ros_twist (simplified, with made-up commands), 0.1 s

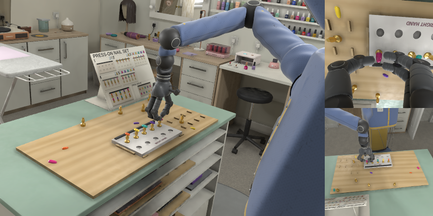R 668 -316 867, 0 0 -100, 14 99 0, 18, tips 0 -21 159, 15 20 161, -15 19 160. Base. Camera 88 861 1443, 41 -83 -37, -88 -47 9

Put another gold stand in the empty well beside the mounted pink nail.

twist: {linear: {x: -0.050, y: -0.122, z: 0.027}, angular: {x: 0.06, y: -0.07, z: -0.18}}
gripper: {position: 0.018}
thumb: {thumb_x: 0.000, thumb_y: 0.000, thumb_z: 0.000}
index: {index_x: 0.000, index_y: 0.000, index_z: 0.000}
middle: {middle_x: 0.000, middle_y: 0.000, middle_z: 0.000}
cmd_vel: {linear: {x: 0.000, y: 0.000}, angular: {z: 0.00}}
